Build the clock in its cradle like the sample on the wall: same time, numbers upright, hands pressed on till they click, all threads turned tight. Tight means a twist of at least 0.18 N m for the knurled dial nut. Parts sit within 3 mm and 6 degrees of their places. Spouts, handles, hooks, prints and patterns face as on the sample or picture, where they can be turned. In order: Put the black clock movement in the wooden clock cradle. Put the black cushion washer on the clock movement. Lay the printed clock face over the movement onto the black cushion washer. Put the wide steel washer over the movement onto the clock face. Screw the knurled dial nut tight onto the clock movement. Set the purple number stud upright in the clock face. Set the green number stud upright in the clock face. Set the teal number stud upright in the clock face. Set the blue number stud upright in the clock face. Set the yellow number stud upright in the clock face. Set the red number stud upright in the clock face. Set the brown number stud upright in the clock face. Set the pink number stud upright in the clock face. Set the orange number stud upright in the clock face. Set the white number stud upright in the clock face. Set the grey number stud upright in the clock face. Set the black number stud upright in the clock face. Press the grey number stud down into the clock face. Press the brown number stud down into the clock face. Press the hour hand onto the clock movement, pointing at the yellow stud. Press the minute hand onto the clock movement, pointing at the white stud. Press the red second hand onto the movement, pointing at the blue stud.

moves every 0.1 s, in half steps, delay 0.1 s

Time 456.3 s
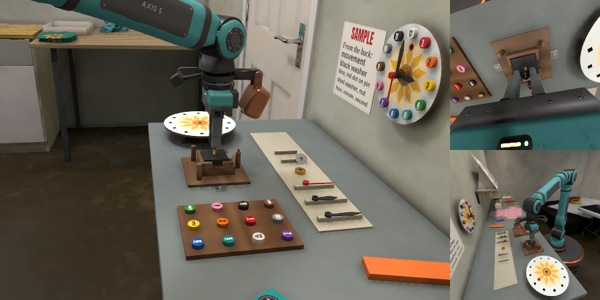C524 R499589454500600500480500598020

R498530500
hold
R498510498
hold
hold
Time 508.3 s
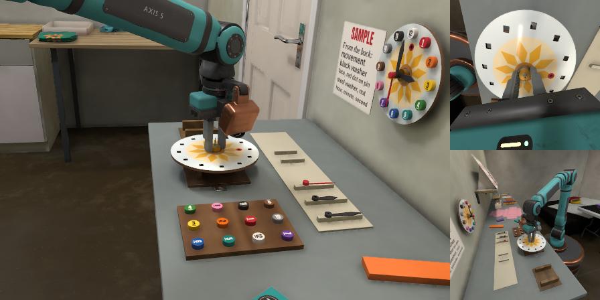C524 R499590455500600500593500536023

R498500499500664500500
R498500498500656500500
R498498498500616500500
R498498499500572500500
hold
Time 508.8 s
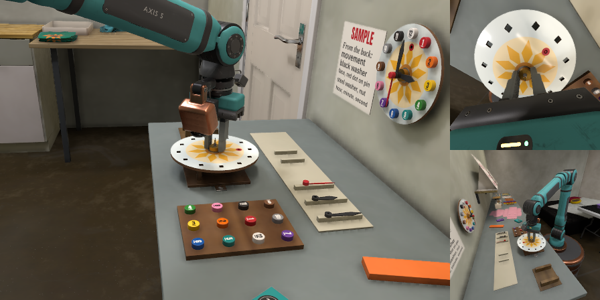C524 R499590455500600500587500450023

hold
R499498498
hold
R499498498500500500510
R499498498500500500509
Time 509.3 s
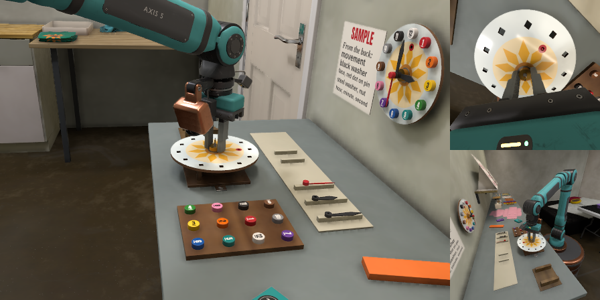C524 R499590455500600500584500446027

hold
hold
R499498498500492500500
R499498498500452500500
R499498498502408499500
R499498498502368499500
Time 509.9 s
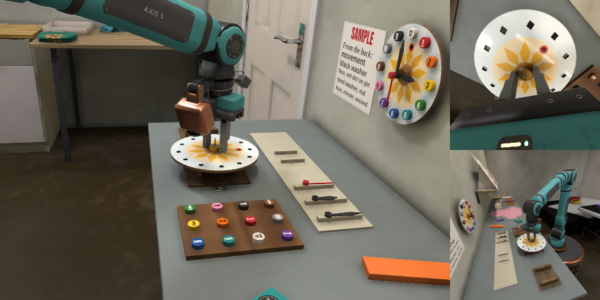C524 R499590455500600500592500460032

R499498498502348499500
R498496499500340500500
R498496498500338500500
R498496498500336498500
R499498497501336498500
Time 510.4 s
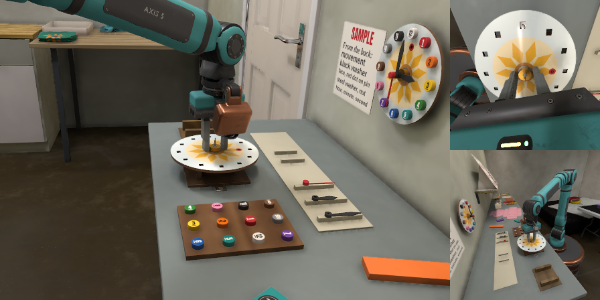C524 R499590455499600500584501555032

R498498499501336498500
R499498499501336499500
R499498498502336499500
R499496498502336499500
R500496498502336500500
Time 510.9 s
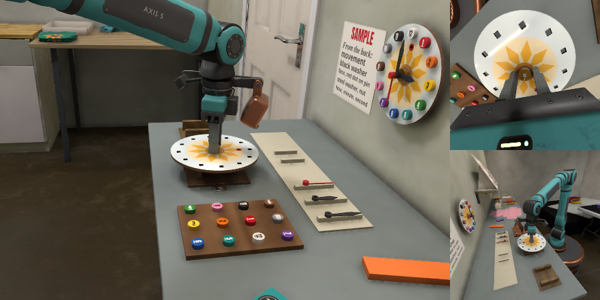C524 R499590455500600500494500600032

R498496498500336500500
R499498498500336500500
R499498497501336498500
R498498499501336498500
R499498498502336499500
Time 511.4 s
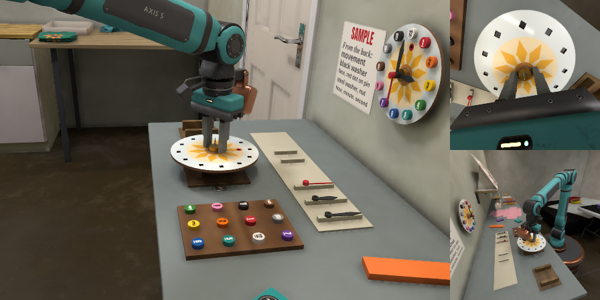C524 R499590455500600500410500545032

R499496498500336500500
R500498498500338500500
R500496498500338500500
R498498498500336500500
R499498497500336500500
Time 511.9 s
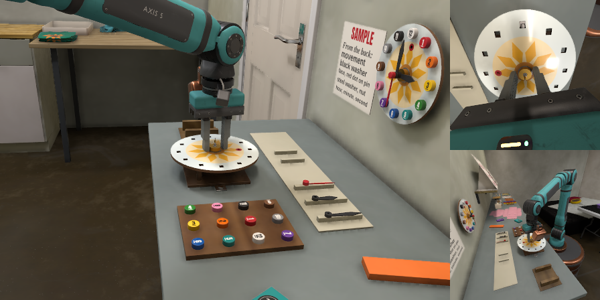C524 R499590455500600500416500445032

R498498499500336500500
R499498499500336500500
R499496498500344500500
R499496498500382500500
hold
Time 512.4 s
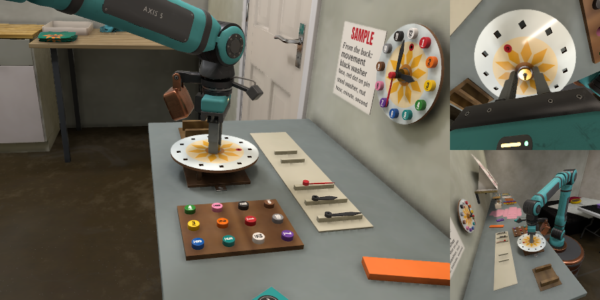C524 R499590455500600500502500400032

R498498498500468500500
R498498498500488500484
hold
hold
hold
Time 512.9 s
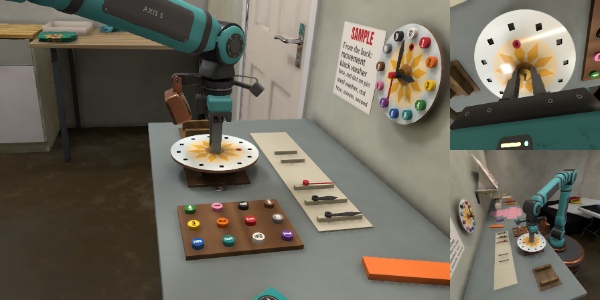C524 R499590455500600500516500401023

R498498500500508500500
R498498500500548500492
R498498500500594500500
R498498498500632500500
R500498498500652500500
R500498498500658500500
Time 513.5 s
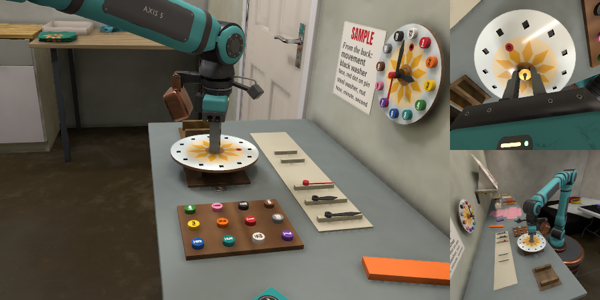C524 R499590455500600500473500404023

R499498498500662500500
R499498498500664500500
R499498499500664500500
R498498499500664500500
R498498499500664500500
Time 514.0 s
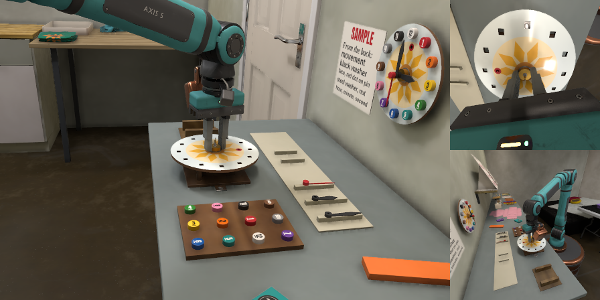C524 R499590455500600500403500474023

R498498498500664500500
R498498498500664500500
R498498499500664500500
R499498498500664500500
R499498498500664500500
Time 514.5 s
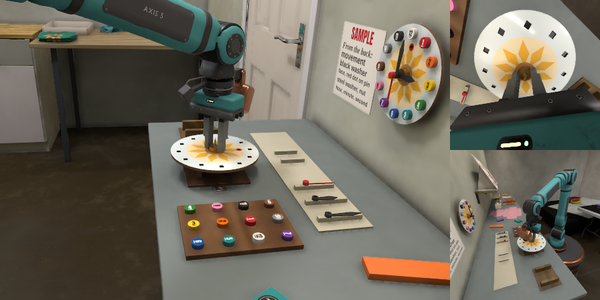C524 R499590455500600500429500571023

R498498499500664500500
R498498499500664500500
R498498499500664500500
R498498498500664500500
R498498498500664502500
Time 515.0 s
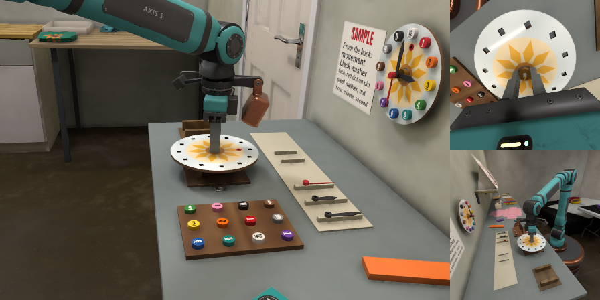C524 R499590455500600500526500597023

R499498498501664502500
R499498498501664502500
R499498499500664500500
R498498499500664500500
R498498499500664500500
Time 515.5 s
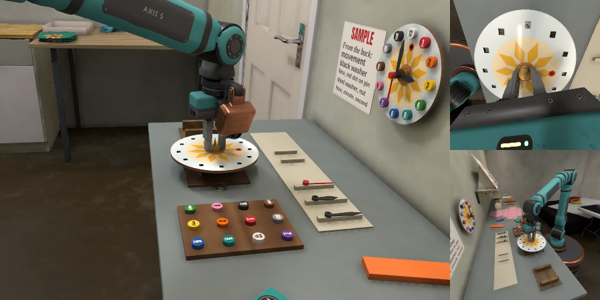C524 R499590455500600500597500526023

R498498500500656502500
R500498498500616502500
R499498498501572502500
R499498498500532500500
hold
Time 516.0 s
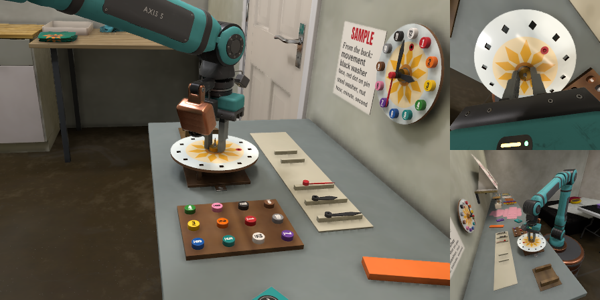C524 R499590455500600500586501448023

hold
hold
hold
R499498498500500500510
R499498498500500500509
hold
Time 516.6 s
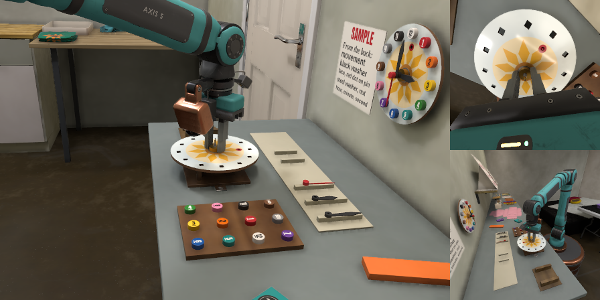C524 R499590455500600500584500446033

hold
R499498498500492500500
R499498498500456500500
R499498498500414500500
R499496498502378499500
R499496498502358499500
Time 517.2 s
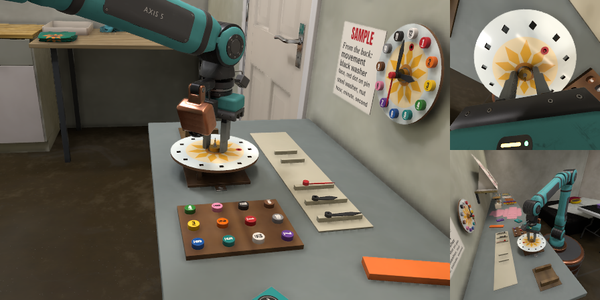C524 R499590455500600500594500466032

R498496499502350499500
R498498498500348500500
R498498498500346498500
R499498497501346498500
R498496499501346498500
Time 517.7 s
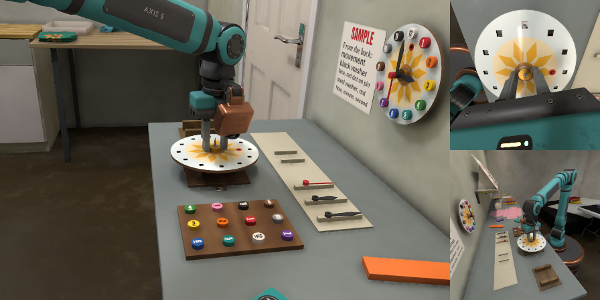C524 R499590455499600500582500557032

R498496499501346498500
R499496498502346499500
R499498498502346499500
R499498498500346500500
R500498498500348500500
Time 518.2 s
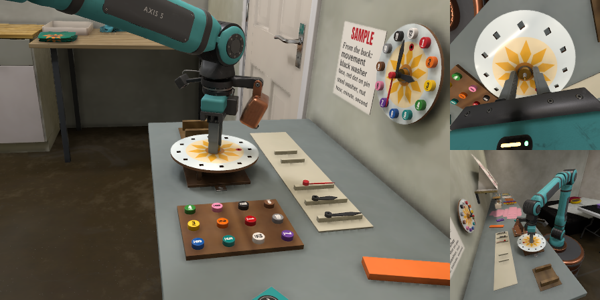C524 R499590455500600500498500600032

R498498498500348500500
R499496497503354499500
R498496499503390499500
R498496499501432498500
R499498498
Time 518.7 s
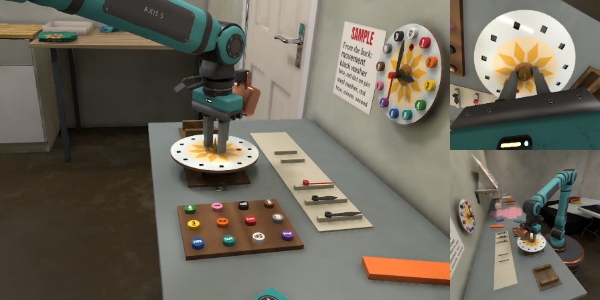C524 R499590455500600500421499561032

R499498498500490500484
hold
hold
hold
R499498498500506500500
R499498498500544500492
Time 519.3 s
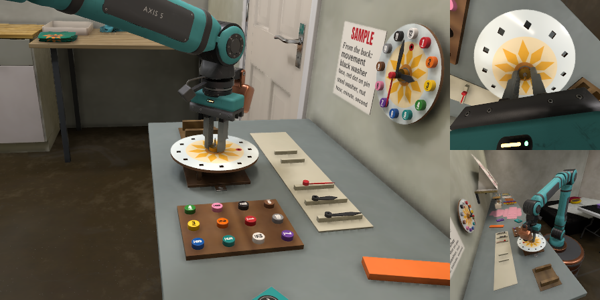C524 R499590455500600500416500554023

R499498498500586500500
R499498498500624500500
R499498499500642500500
R498498499500650500500
R499498497500652500500
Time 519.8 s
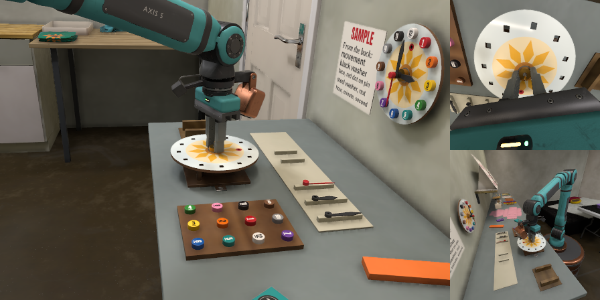C524 R499590455500600500461500592023

R499498497499652502500
R498498498500654502500
R498498498500654502500
R498498499500654500500
R499498498500654500500
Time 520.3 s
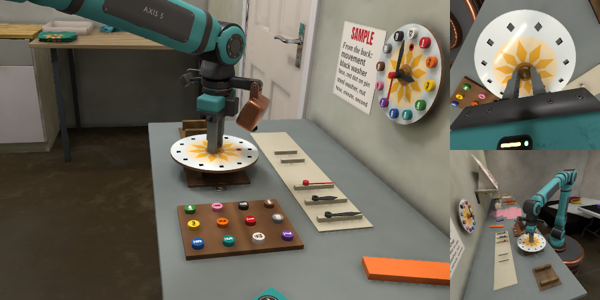C524 R499590455500600500555500584023

R499498498500648500500
R498498499500624500500
R498498499500596500500
R499498497500466500500
hold
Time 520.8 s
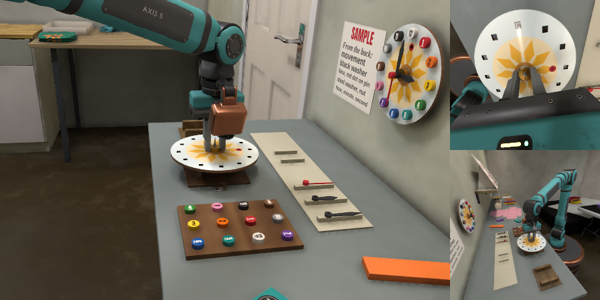C524 R499590455500600500598500518023

hold
hold
hold
R498498499500506500500
R498498499500520500500
